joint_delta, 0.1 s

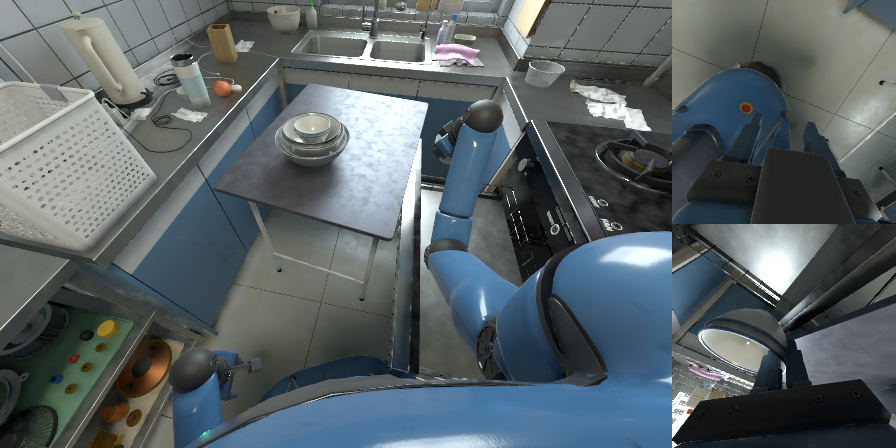R joints 30 40 101 7 -105 -47, 632 -497 410, 56 -18 -81, -25 90 -37, 12. L joints 3 -34 139 0 -104 73, 230 222 127, 2 0 -100, 97 -26 2, 60. Torso joints 376. Base. Head -15 53. Camera 102 -20 878, 58 -15 -80, -26 -97 0

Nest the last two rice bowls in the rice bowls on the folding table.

R484578446501481504489 L501499500500501499500 B500500500
